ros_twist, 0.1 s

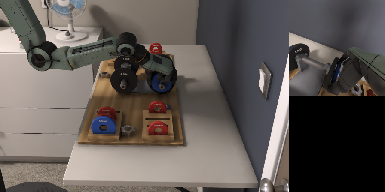R 606 -310 94, 25 27 -93, 84 -54 7, 54, tips 18 6 149, 18 104 150, 8 54 76, -14 51 67. Base. Camera -143 -1385 738, 46 75 -48, 85 -52 1

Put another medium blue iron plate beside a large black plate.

twist: {linear: {x: -0.002, y: -0.012, z: -0.018}, angular: {x: 0.00, y: 0.00, z: 0.00}}
gripper: {position: 0.039}
thumb: {thumb_x: -0.012, thumb_y: -0.085, thumb_z: 0.019}
index: {index_x: -0.007, index_y: 0.072, index_z: 0.019}
middle: {middle_x: 0.000, middle_y: 0.000, middle_z: 0.000}
ring: {ring_x: 0.000, ring_y: 0.000, ring_z: 0.000}
cmd_vel: {linear: {x: 0.000, y: 0.000}, angular: {z: 0.00}}
